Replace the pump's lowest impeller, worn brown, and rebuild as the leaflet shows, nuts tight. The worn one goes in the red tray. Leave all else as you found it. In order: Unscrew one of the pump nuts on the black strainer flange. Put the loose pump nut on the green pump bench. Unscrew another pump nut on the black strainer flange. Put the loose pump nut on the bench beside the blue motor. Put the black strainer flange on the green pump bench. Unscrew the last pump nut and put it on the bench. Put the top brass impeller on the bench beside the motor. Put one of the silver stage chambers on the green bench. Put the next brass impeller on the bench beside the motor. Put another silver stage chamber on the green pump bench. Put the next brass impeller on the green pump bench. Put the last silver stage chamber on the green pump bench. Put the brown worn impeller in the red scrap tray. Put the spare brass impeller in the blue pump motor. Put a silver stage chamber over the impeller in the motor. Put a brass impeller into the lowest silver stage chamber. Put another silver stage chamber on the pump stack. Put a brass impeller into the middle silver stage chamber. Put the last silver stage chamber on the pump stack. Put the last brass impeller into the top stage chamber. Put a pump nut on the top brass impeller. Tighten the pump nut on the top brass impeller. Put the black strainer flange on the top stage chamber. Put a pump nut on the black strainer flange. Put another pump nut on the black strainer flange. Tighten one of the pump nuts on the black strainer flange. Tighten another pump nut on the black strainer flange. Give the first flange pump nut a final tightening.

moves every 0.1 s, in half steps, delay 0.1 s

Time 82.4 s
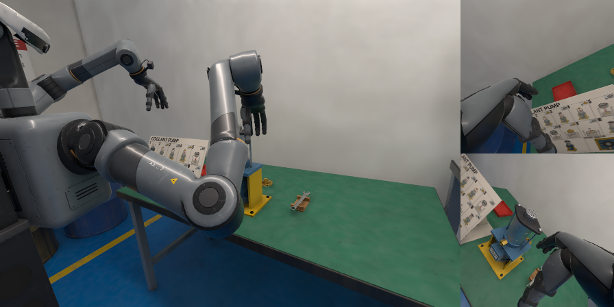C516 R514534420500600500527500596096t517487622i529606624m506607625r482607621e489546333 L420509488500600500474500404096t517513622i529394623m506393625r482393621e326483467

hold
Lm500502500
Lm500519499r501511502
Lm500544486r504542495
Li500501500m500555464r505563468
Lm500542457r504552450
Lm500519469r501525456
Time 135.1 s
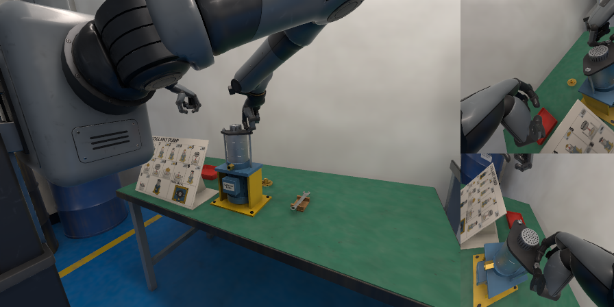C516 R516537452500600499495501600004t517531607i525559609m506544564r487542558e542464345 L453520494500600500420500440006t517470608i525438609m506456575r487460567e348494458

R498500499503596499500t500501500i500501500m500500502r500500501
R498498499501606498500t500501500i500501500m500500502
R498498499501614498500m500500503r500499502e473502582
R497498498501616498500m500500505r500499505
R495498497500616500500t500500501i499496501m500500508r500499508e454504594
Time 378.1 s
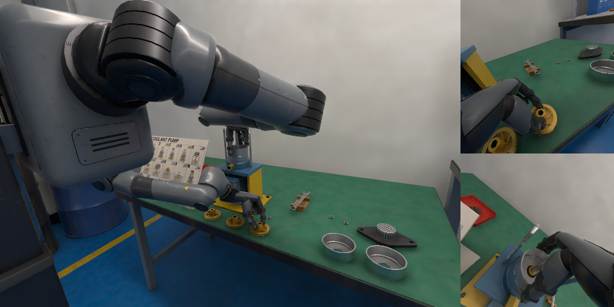C516 R502556461500600500557500582079t516497624i528593626m506593625r486542557e533512361 L515607408530591472431500428006t518469623i525439625m506455563r486457556e394557416

R500500500t500505501i500499500m500497500
Rt500499500i500499500m500499500
Ri500501500m500501500
Rt500499500i500502500m500502500
Rt500499500i500503500m500503500
Rt500498500i500503500m500503500
Rt501494498i500504500m500510500r500499504
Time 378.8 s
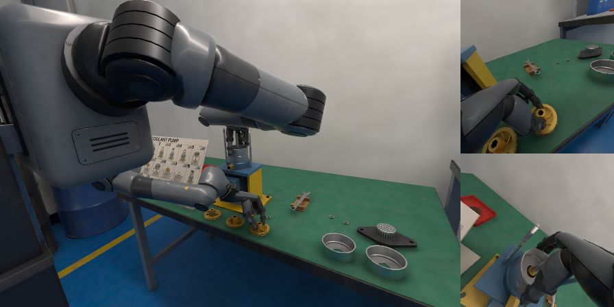C516 R502556461500600500557500582085t516494624i528595625m506595625r486542557e533512361 L515607408530591472431500428006t518469623i525439625m506455563r486457556e394557416

Rt501493498i500505500r500499505
Rt501494498i501506499r500499505
Rt500499500r500499505
Ri500503499r500499505
hold
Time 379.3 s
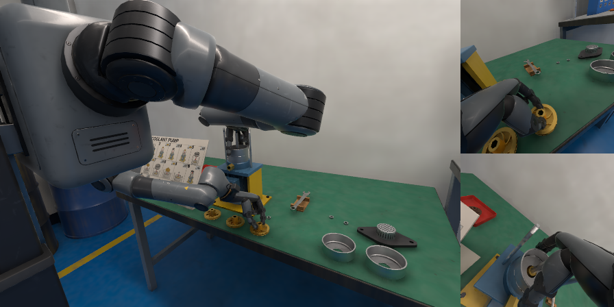C516 R502556461500600500557500582096t517487622i529603625m506605625r487541563e533512361 L515607408530591472431500428006t518469623i525439625m506455563r486457556e394557416

hold
hold
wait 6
R498486499
R498460499 Lt502488496
R500436500
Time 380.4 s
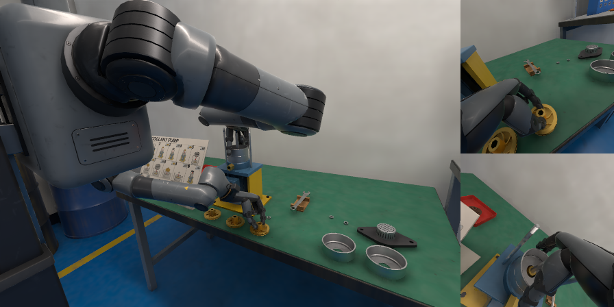C516 R502555461500600500557500582096t517488622i529604624m506605625r487540566e533512361 L515607408530591472431500428006t518469623i525439625m506455563r486457556e394557416

R500422500e507462511
R498414499
R500410500
R511426486 L500490500500502500500
R533448462498496499500 L500472500500504500500
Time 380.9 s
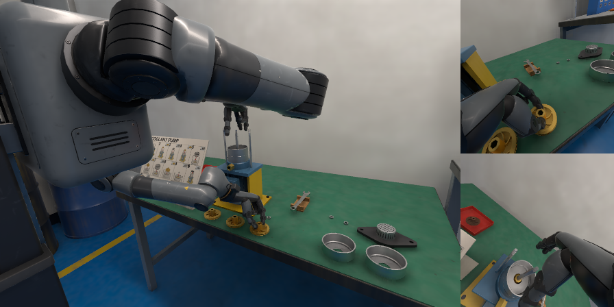C516 R502534461500600500557500582096t517488622i529604624m506605625r487540566e535503363 L515607408530591472431500428006t517469623i525439625m506455563r486457556e394557416

R552472438500494500500 L500448500501506498500e499494525
R563494424500496500500e536492407 L503428499500512500500
R568508420499496502500 L502414501500518500500
R567510421499496502500 L501404506500522500500
R565510420498496499500 L498400511500524500500
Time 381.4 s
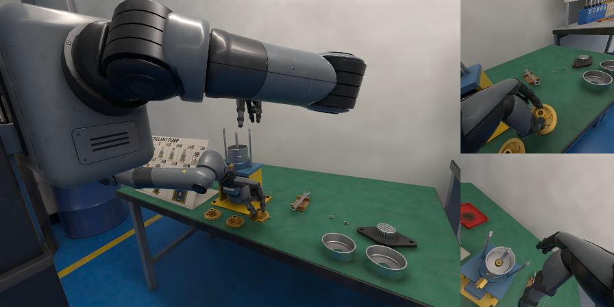C516 R516527445500600501553500584096t517488622i529604624m506605625r487540566e543500344 L515592409527591469425500434006t517469623i525439625m506455563r486457556e394555423

R565510420498494499500 L500398512499526502500
R568510420 L501398514499528502500e518460563
R568510420499496502500 L498398518500528500500e520456564
R567510421499496502500e480440394 L497398524500530500500
R567510421500496500500 L496400530497532501500
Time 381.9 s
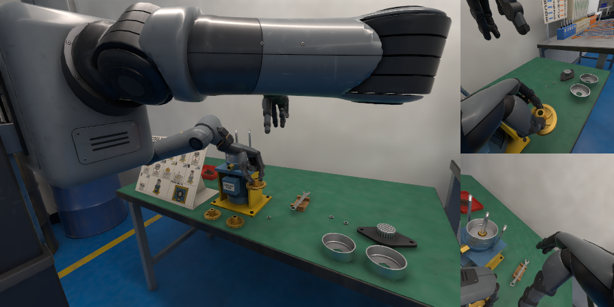C516 R535530423500600500550500587096t517488622i529604624m506605625r487540566e544494313 L514565412519591464411500454006t517469623i525439625m506455563r486457556e397546438

R551506440500496500500 L496422526497524501500
R523502470 L497462512500512500500
L500490504
hold
hold
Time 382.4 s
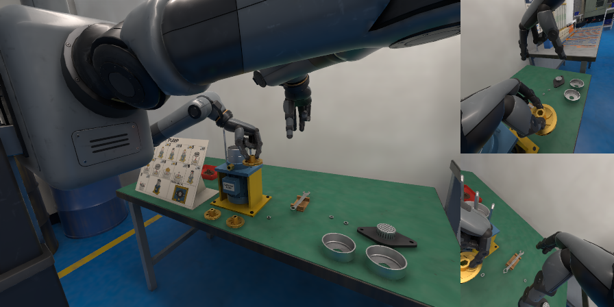C516 R545531411500600500547500588096t517488622i529604624m506605625r487540566e538481298 L513550416512591461405500470006t517469623i525439625m506455563r486457556e400538447

hold
hold
hold
R500502500
hold
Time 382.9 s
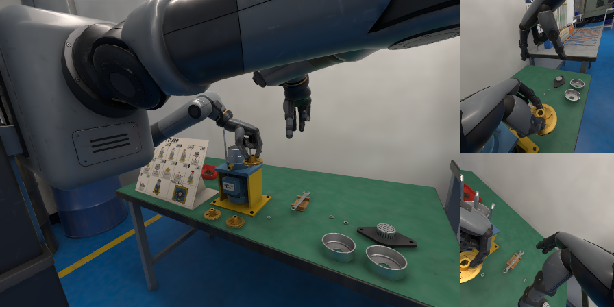C516 R545531411500600500547500588096t517488622i529604624m506605625r487540566e538482298 L513550417512591461405500470006t517469623i525439625m506455563r486457556e400538447

hold
hold
R528504466 L497462520500514500500
R556508431500496500500 L494426541500530500500
R567510417 L490412555500538500500
R566512419500496500500 L487418563500540500500
